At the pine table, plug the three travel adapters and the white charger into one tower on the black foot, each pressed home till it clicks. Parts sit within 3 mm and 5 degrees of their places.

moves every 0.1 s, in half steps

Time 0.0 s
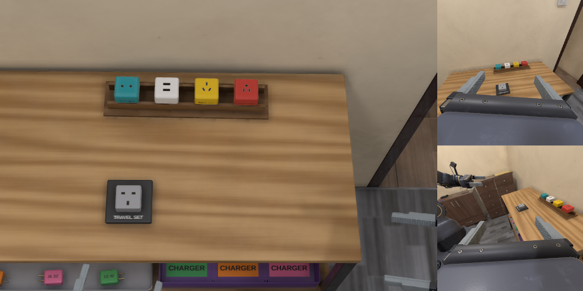C565 R586799339405525520523513596110e632722281 L473791325517522596597512480110e500723227

hold
B500499496
B500498485
B499496471
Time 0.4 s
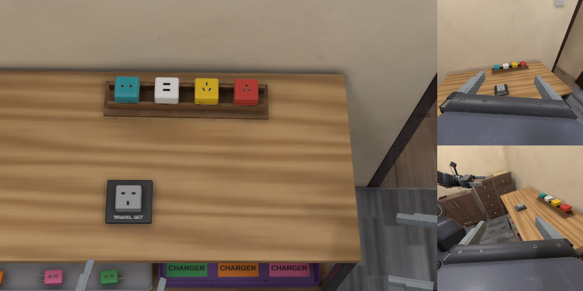C565 R589799339406525522526513596110e633722280 L476791327519522596597512478110e500723228

B498494457
B498492444
B498491436
B497490429
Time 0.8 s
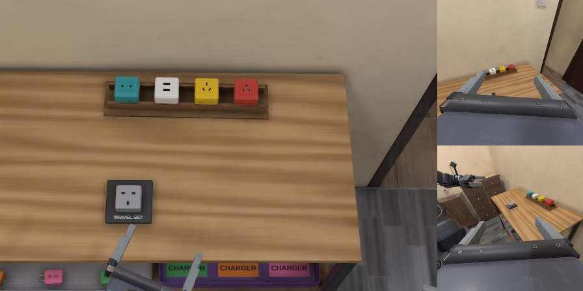C565 R607799334411525538542513590110e639722270 L493791341535522591592512462110e500723238

B497490425
L501498498 B497490425
B497490428
B497491435
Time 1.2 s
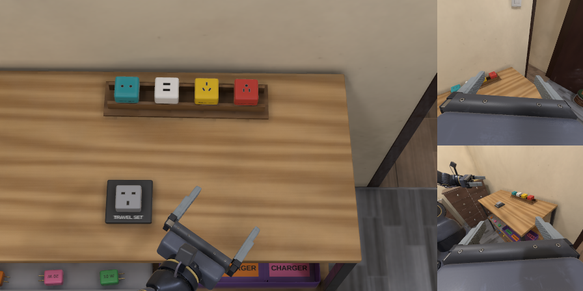C565 R626799324420525554558513580110e646722253 L516791354552522582583512445110e503723253

B498492444
R499498498 B499493455
B499495468
B499498483
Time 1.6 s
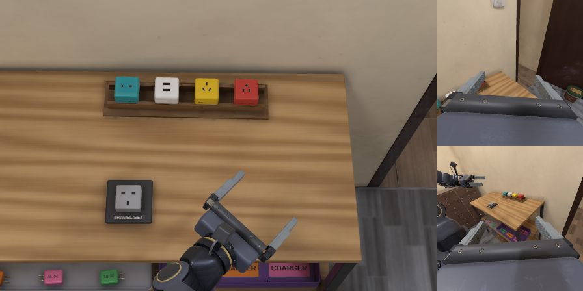C565 R639799315428525565569513571110e649722242 L534791359563522574574512434110e507723261

hold
hold
hold
hold
L500502502498500500495
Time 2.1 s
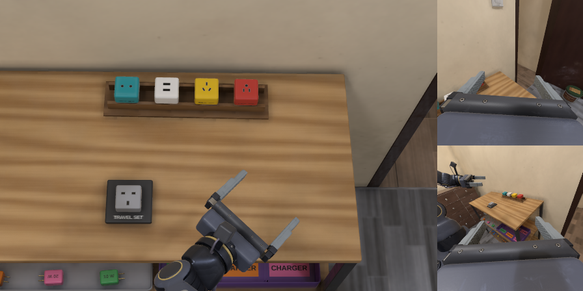C565 R639799314429525565569513571110e649722241 L535791360563522574574512433110e507723262

L493514517491498503500
L488528536483496507487
L481544554474492510500
L477554567469490513490
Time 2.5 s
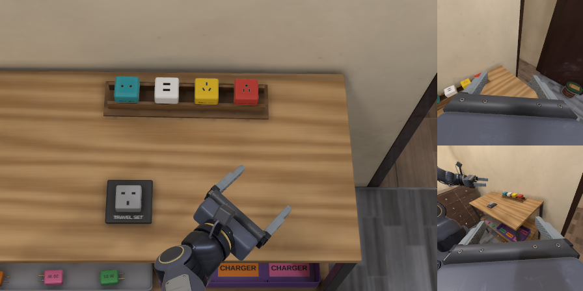C565 R639799314429525565569513571110e649722241 L532797366560533573575508434097e505723268

L471562576467486515500
L468564582467482515490
L468564584471480513500
L467564588476478512495
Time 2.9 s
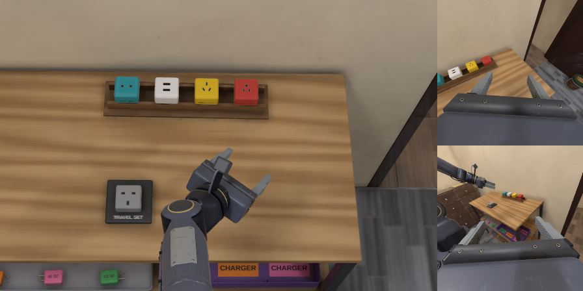C565 R639799315429525565569513571110e649722241 L526811384548555568582501442077e501725286

L467564590480474511500
L467564590484472510500
L465564589490470509500
L465560587495468507500
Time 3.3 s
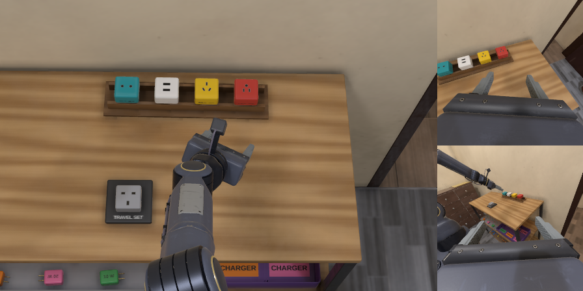C565 R639799315429525565569513571110e649722241 L519825404530566568591501459072e500731307

L471548574497472504500
L478536559500476502500
L479534551500478500500e445554537
L476540557502476498500e417578537
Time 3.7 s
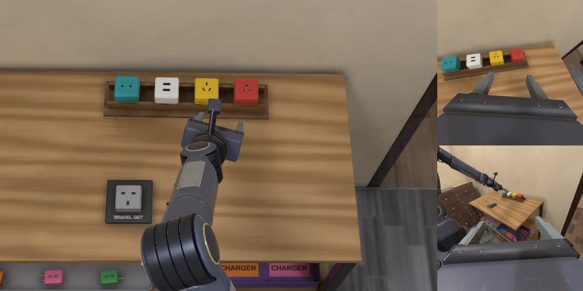C565 R639799315429525565569513571110e649722241 L515835418516568571597502476072e495741320

L468540568507470497500e422592542
L473534566509470497500e450584544
L482526550507478497500e474562536
L489514529504486499500e488538522
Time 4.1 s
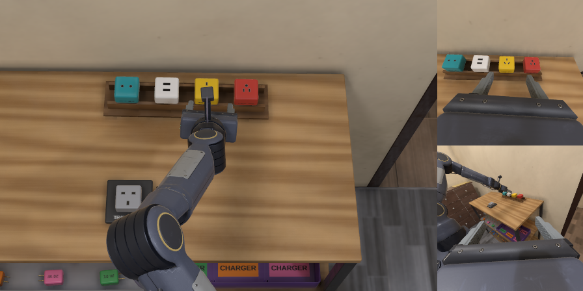C565 R639799315429525565569513571110e649722241 L510842430505566575600500494072e484757328

L494504509
L500498500
hold
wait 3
L503496496
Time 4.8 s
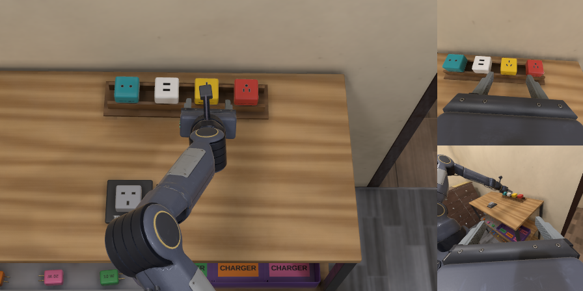C565 R639799315429525565569513571110e648722241 L509844432502565576600500498072e483759329

hold
hold
hold
L499516516
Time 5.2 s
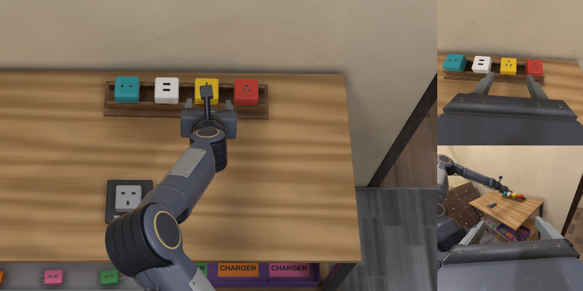C565 R639799315429525565569513571110e648722241 L509844432502565576600500498072e483759329

L498536536
L495554552500498500500
L494558558500496500500
L497554554
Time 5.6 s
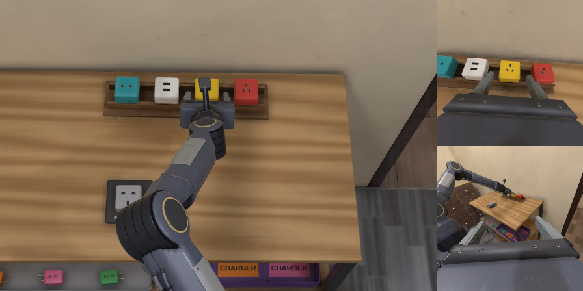C565 R639799315429525565569513571110e648722241 L509855443501565576600500499072e486769338

L498544550
L499534540
L501524531
L499512516
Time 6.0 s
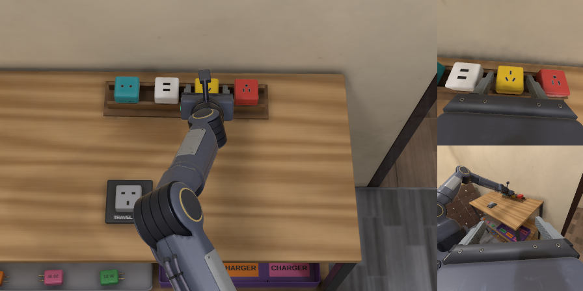C565 R639799315429525565569513571110e648722241 L509863452501565576600500499072e492778345

hold
L498498498
L500498498500500500460
L500498498500500500460
L500498498502500500460
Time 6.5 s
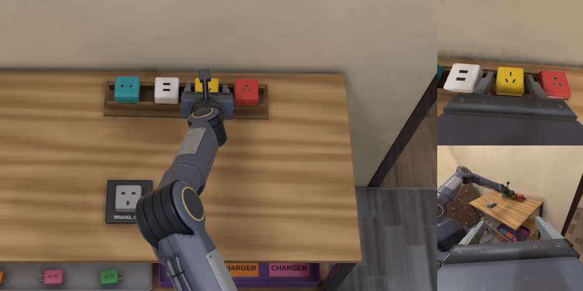C565 R639799315429525565569513571110e648722241 L509863452501565576600500499072e492778346

hold
L500500498500500500460
L502498498500500500460
L500498498500500500490
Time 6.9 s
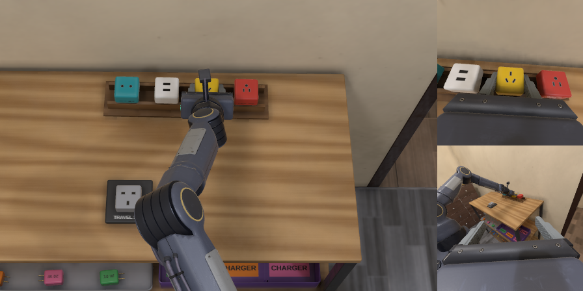C565 R639799315429525565569513571110e648722241 L509863452500565576600500499053e492779346

L498498498500500500490
L500498498500500500490
hold
hold
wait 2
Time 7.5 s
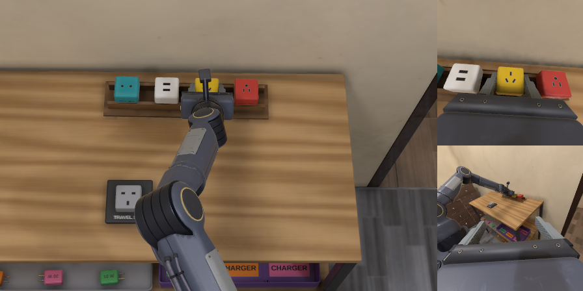C565 R639799315429525565569513571110e648722241 L509863452500565576600500499053e492779346

L498474498
L499450496
L498442488
L496454473
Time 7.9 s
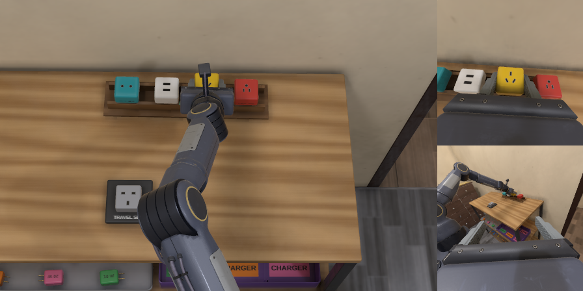C565 R639799315429525565569513571110e648722241 L508855451500565576600500499053e493772344

L490472452
L485486433
L482496414
L482498404
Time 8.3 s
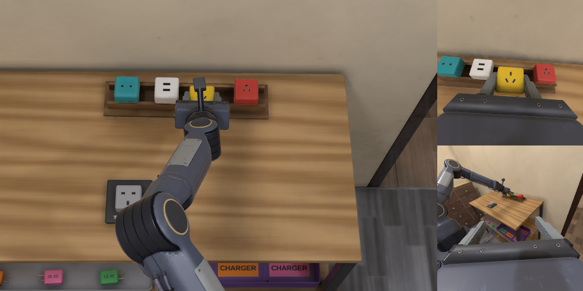C565 R639799315429525565569513571110e648722241 L506851441500565576600500500053e484766335

L480498399
L479498397
L478498399
L480498399
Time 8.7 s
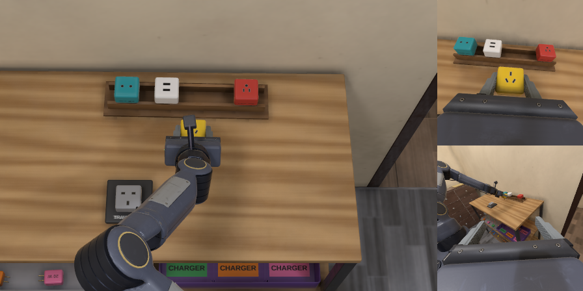C565 R639799315429525565569513571110e648722241 L501851417500564576600500499053e471763320

L479500397500498500500
L479500397
L481500408
L483500418
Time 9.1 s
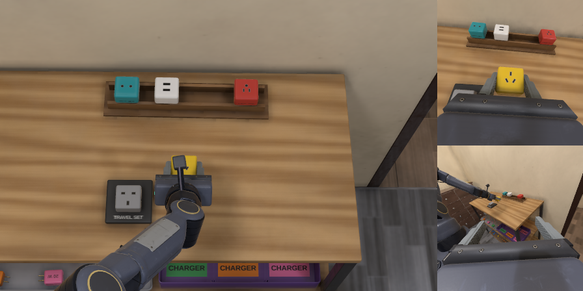C565 R639799315429525565569513571110e649722241 L497851399499564577600500500053e463761304

L487500435
L490498452
L494500475
hold
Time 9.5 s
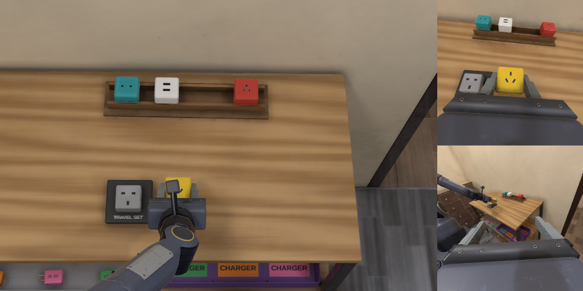C565 R639799315429525565569513571110e649722241 L494851386500564577600500500053e461759295

hold
hold
L500498498
hold
L488498498
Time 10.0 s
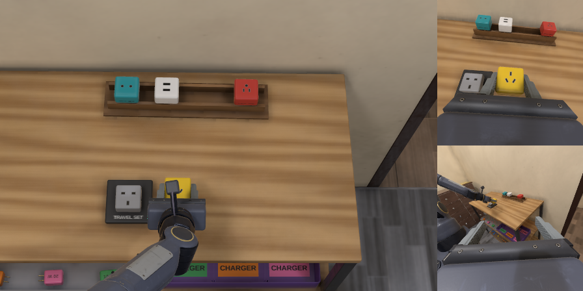C565 R639799315429525565569513571110e648722241 L494851386500564576600500500053e461760295

L465498500
L437498504
L418498505
L414498504
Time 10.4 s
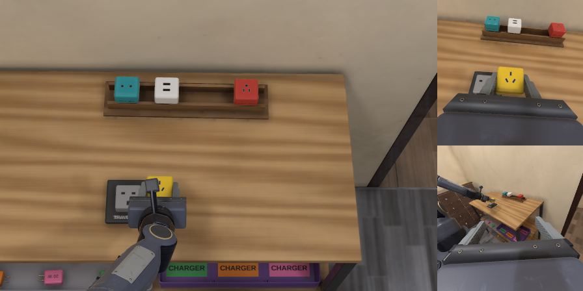C565 R639799315429525565569513571110e648722241 L482851387500565576600500500053e459760290

L418498503
L437502504
L455510503
L478514500
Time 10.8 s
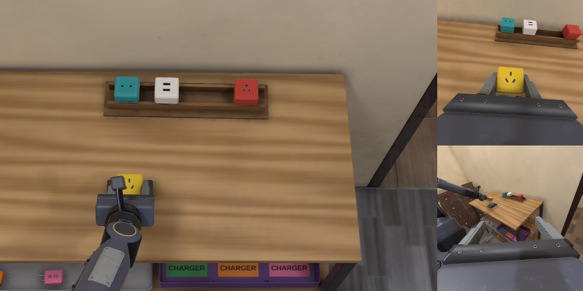C565 R639799315429525565569513571110e648722241 L469852388500564576600500500053e457762286

L492516499
L498516498
L502518498
L502514498
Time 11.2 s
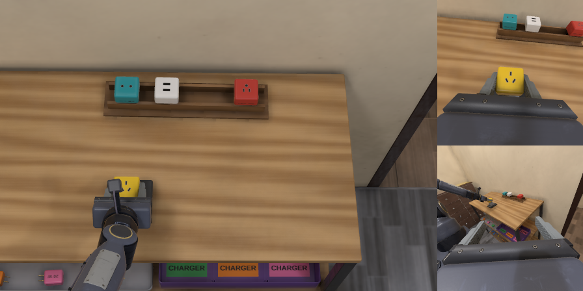C565 R639799315429525565569513571110e648722241 L467856389500564577600500500053e455766286

hold
hold
hold
L500508498
L500518498
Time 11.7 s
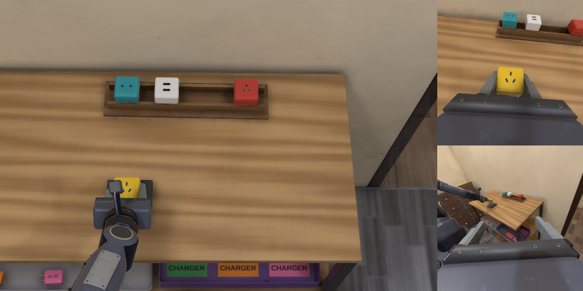C565 R639799315429525565569513571110e648722241 L467858389500564577600500500053e454768287

L500522498
L500522498
L500522498
L500524498
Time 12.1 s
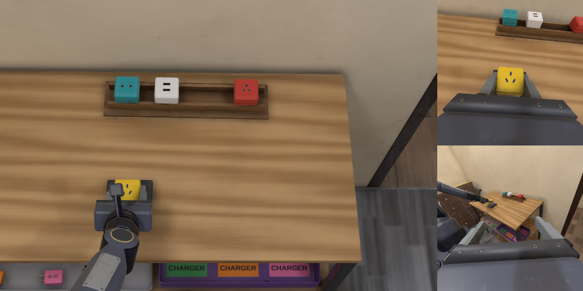C565 R639799314429525565569513571110e649722241 L467860389499564577600501501053e453772287

hold
hold
L500506498
L500498498
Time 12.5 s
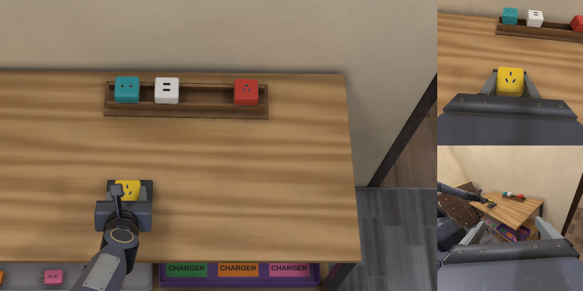C565 R639799314429525565569513571110e649722241 L467861389499564577600500500053e453772287

L500496498
hold
hold
L500496498498500500519
hold
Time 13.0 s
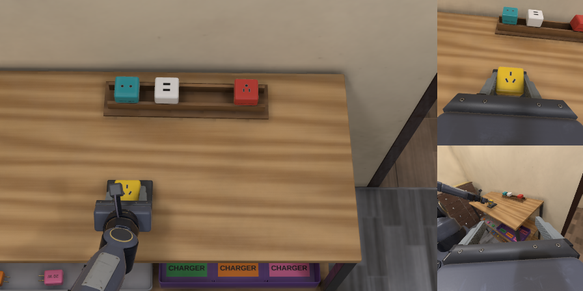C565 R639799315429525565569513571110e648722241 L467861389500565576600500500053e453771287

hold
hold
hold
hold
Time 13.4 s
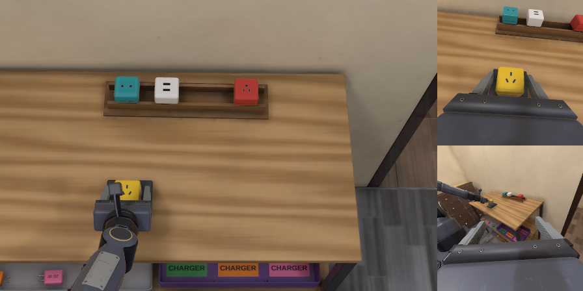C565 R639799315429525565569513571110e648722241 L467861388500565576600500500072e453770287

L502494498
L502474498
L504450501
L511442508
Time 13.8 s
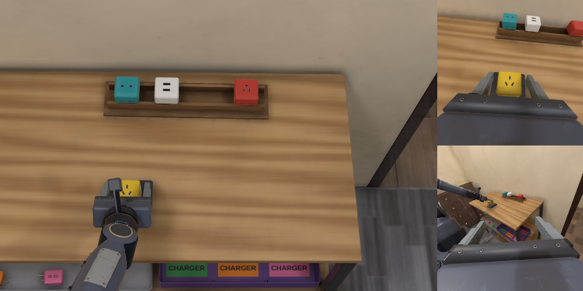C565 R639799315429525565569513571110e648722241 L467854389500565576600500500072e456765287

L523450518
L543470534
L561486547
L574498557
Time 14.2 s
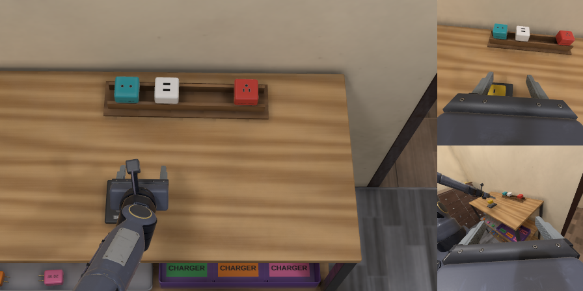C565 R639799315429525565569513571110e648722241 L477849397500565576600500500072e462758295

L577502561
L581504564
L584504565
L582502564
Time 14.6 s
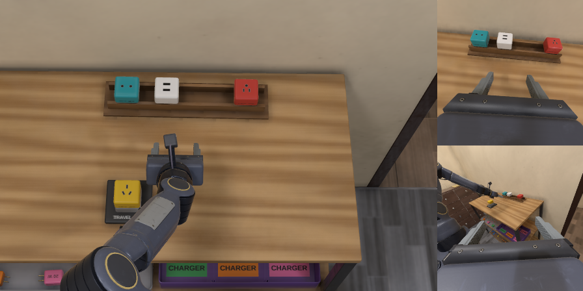C565 R639799315429525565569513571110e648722241 L495850411500565576600500500072e469759312

L583502563
L581502562502500500500
L581502562
L582502564
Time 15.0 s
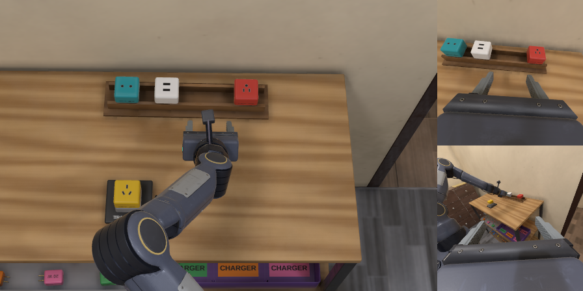C565 R639799315429525565569513571110e648722241 L512851424500565576600500500072e479762327

L579500562
L577502560500502500500
L570502554
L552500539
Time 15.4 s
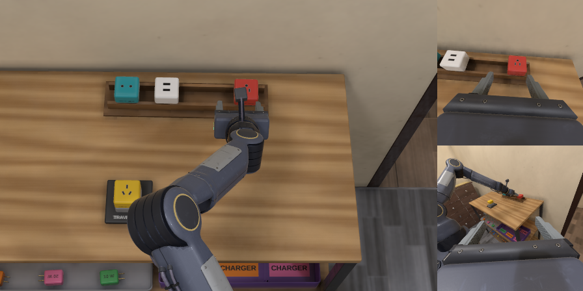C565 R639799315429525565569513571110e648722241 L528852437500565576600500499072e490766339

L538498527
L520498513
hold
hold
hold
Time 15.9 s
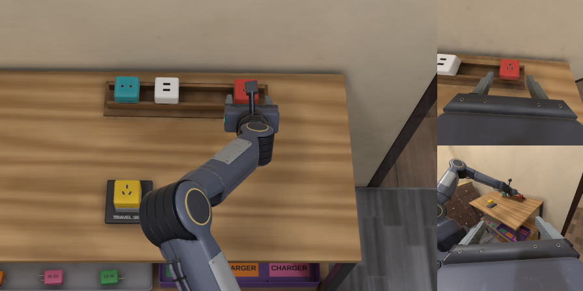C565 R639799315429525565569513571110e648722241 L531852439500565576600500499072e495768343

hold
hold
L498498498
hold
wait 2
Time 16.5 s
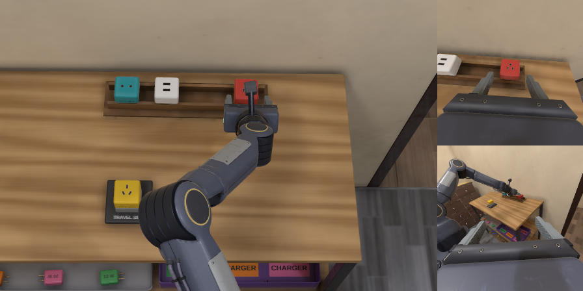C565 R639799315429525565569513571110e648722241 L531852439500565576600500499072e494768342

L499512516
L498528534
L499538544
L499536544
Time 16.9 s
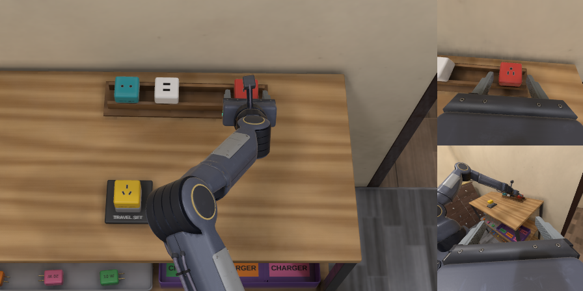C565 R639799315429525565569513571110e648722241 L531857445500565576600500499072e497774346

L502530539
L499522528
L500510514
hold
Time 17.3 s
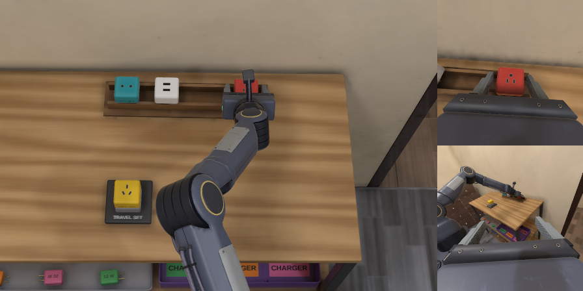C565 R639799315429525565569513571110e648722241 L531863452500565576600500499072e500780350

hold
L501498496500500500460
L500498498500500500460
L500498498500500500460
hold
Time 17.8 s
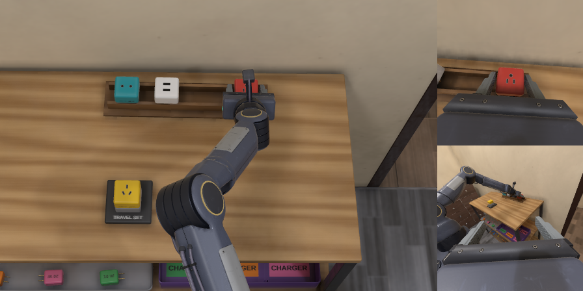C565 R639799315429525565569513571110e648722241 L531863452500565576600500499056e501780350

L500498498500500500460
L500498498500500500490
L500498498502500500490
L500498498502500500490
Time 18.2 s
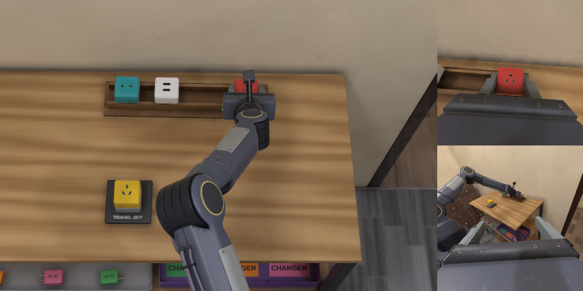C565 R639799315429525565569513571110e648722241 L531863452500564577600500499053e500780350

hold
hold
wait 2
L498472498
L499448496
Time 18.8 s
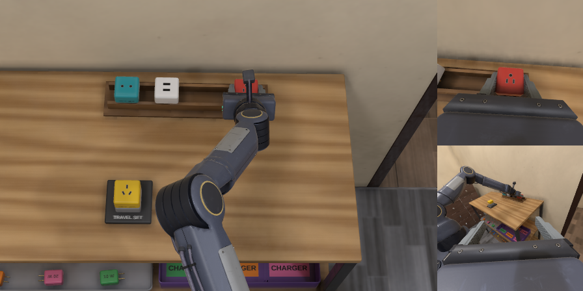C565 R639799315429525565569513571110e648722241 L531861452500564577600500499053e500779350

L492438487
L485450471
L470466448
L459480428
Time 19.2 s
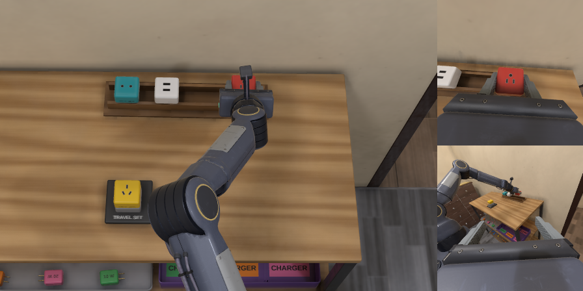C565 R639799315429525565569513571110e648722241 L527851446500564577600501499053e497769344

L453486417
L448488410
L447488406
L447488404498498500500
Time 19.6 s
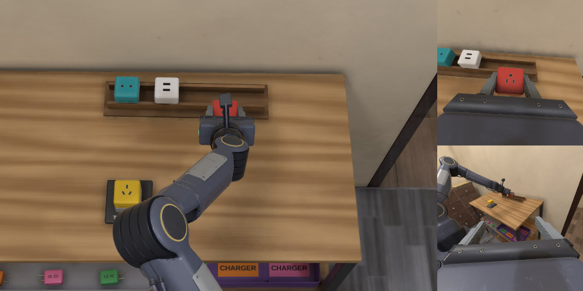C565 R639799315429525565569513571110e648722241 L517848428500564577600501499053e484761331

L449488406
L448488408
L448490408
L448488410
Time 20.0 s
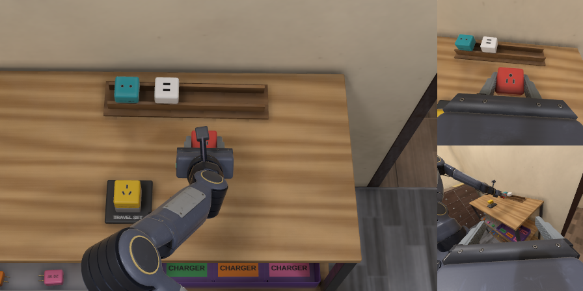C565 R639799315429525565569513571110e648722241 L506846409500565576600500500053e475754316

L450488413
L456490422
L466492438
L477494458
